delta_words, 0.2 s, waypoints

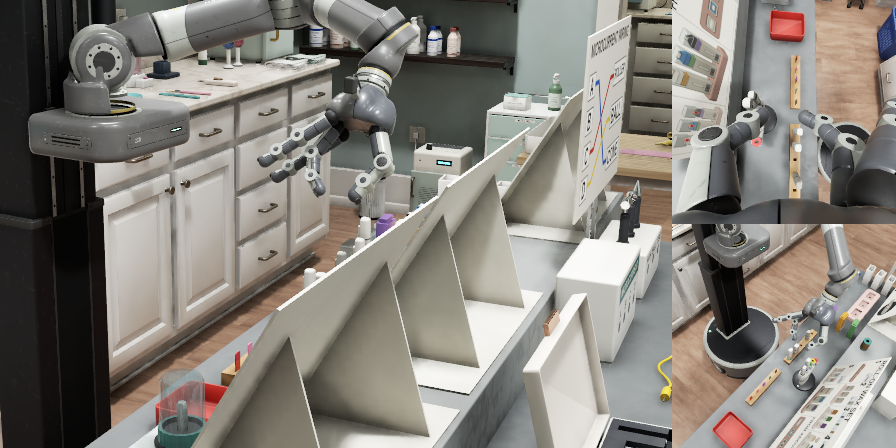R 13 432 1732, -28 80 -53, -91 -5 40, 39, tips 0 -32 175, 30 124 157, 0 30 178, -30 124 157. Camera 1536, 1 27 96, 100 -2 0

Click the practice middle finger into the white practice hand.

R left 27 down 30 away 28 tipleft 1 open 1t500500500i500500500m500500500r500500500
